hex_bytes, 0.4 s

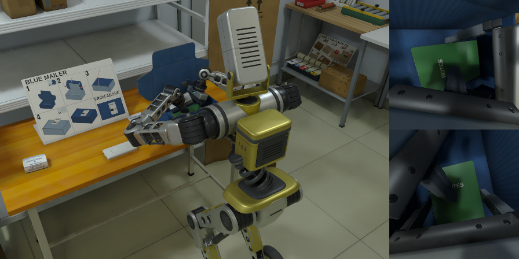R -21 1020 1605, -36 90 -24, -56 -1 83, 110. L -31 1009 1593, 33 80 50, 88 -45 14, 0. Base. Camera 1792, 0 57 82, 100 0 0

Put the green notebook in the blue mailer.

8317F87918008008000007DD7E182F800800800FFF800800800
